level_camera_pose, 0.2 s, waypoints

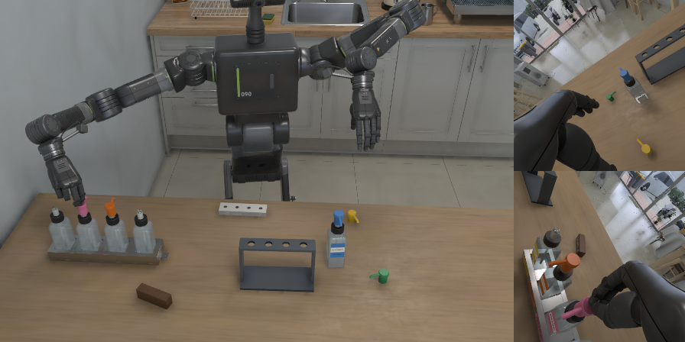R -537 932 1195, 1 100 -1, 59 -1 -80, 0, tips 15 46 123, 23 51 125, 6 50 125, -10 42 57, -22 41 51. L 282 827 1348, 0 100 0, -7 0 100, 96, tips 15 12 123, 21 -106 124, 4 -106 125, -13 -107 122, -28 -104 102. Base. Camera 2014, -1 57 82, 100 2 0
R366733549501600499559499420000t500500500i500500500m500500500r500500500l500500500 L571707587500600500493500600096t500500500i500500500m500500500r500500500l500500500 B500500500

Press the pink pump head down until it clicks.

R366731549501600500560500420000t502517493i498492497m499491495l501499500 L570707587500600500493500600096
